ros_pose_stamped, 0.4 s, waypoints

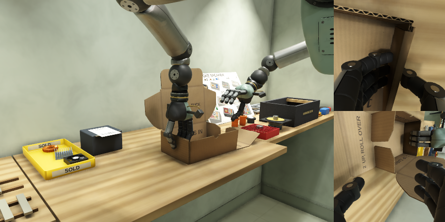R 539 -199 128, 2 84 -54, -4 54 84, 80, tips 0 -49 145, 23 49 147, 0 48 147, -23 48 147. L 507 129 52, 1 3 -100, -4 100 3, 3, tips 0 16 144, 23 -2 143, 0 -5 145, -23 -7 145. Base. Camera -105 673 321, 76 -62 -19, -63 -78 0
right_pose: {position: {x: 0.5386, y: -0.1992, z: 0.1280}, orientation: {x: -0.015, y: 0.878, z: 0.478, w: 0.017}}
right_gripper: {position: 0.0798}
right_thumb: {thumb_x: 0.0000, thumb_y: -0.0494, thumb_z: 0.1448}
right_index: {index_x: 0.0230, index_y: 0.0486, index_z: 0.1469}
right_middle: {middle_x: 0.0000, middle_y: 0.0481, middle_z: 0.1468}
right_ring: {ring_x: -0.0230, ring_y: 0.0484, ring_z: 0.1466}
left_pose: {position: {x: 0.5073, y: 0.1295, z: 0.0524}, orientation: {x: -0.020, y: 1.000, z: 0.017, w: 0.003}}
left_gripper: {position: 0.0034}
left_thumb: {thumb_x: 0.0000, thumb_y: 0.0164, thumb_z: 0.1444}
left_index: {index_x: 0.0230, index_y: -0.0023, index_z: 0.1429}
left_middle: {middle_x: 0.0000, middle_y: -0.0046, middle_z: 0.1447}
left_ring: {ring_x: -0.0230, ring_y: -0.0069, ring_z: 0.1454}
base: {forward: 0.0000, left: 0.0000, turn_left: 0.000}

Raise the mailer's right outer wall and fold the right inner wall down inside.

right_pose: {position: {x: 0.5052, y: -0.2052, z: 0.1100}, orientation: {x: 0.019, y: 0.965, z: 0.263, w: 0.003}}
right_gripper: {position: 0.0809}
right_thumb: {thumb_x: 0.0000, thumb_y: -0.0498, thumb_z: 0.1448}
right_index: {index_x: 0.0230, index_y: 0.0490, index_z: 0.1469}
right_middle: {middle_x: 0.0000, middle_y: 0.0485, middle_z: 0.1468}
right_ring: {ring_x: -0.0230, ring_y: 0.0490, ring_z: 0.1466}
left_pose: {position: {x: 0.5096, y: 0.1457, z: 0.0509}, orientation: {x: -0.021, y: 1.000, z: 0.019, w: 0.003}}
left_gripper: {position: 0.0000}
left_thumb: {thumb_x: 0.0000, thumb_y: -0.0162, thumb_z: 0.1259}
left_index: {index_x: 0.0230, index_y: 0.0075, index_z: 0.1389}
left_middle: {middle_x: 0.0000, middle_y: 0.0094, middle_z: 0.1377}
left_ring: {ring_x: -0.0230, ring_y: 0.0078, ring_z: 0.1389}
